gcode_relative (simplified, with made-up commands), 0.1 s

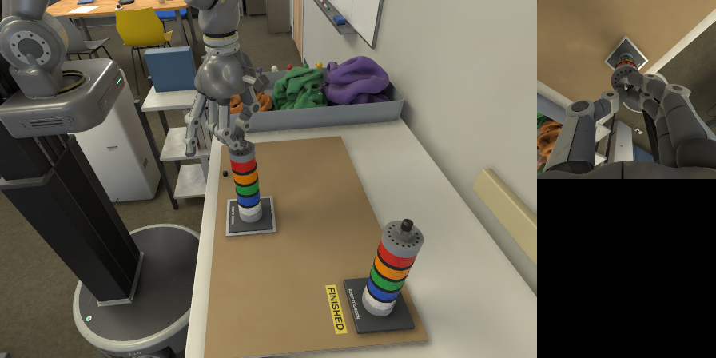R 485 -210 268, 0 0 -100, -77 -63 0, 0, tips 0 -11 173, 30 11 177, 0 10 177, -30 95 176. Base. Camera 520 -766 626, 4 75 -67, 99 -10 -5

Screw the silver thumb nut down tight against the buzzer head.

G91 G1 X0.2 Y-0.2 Z-0.7 A0.0 B0.0 C-1.8 S0.0
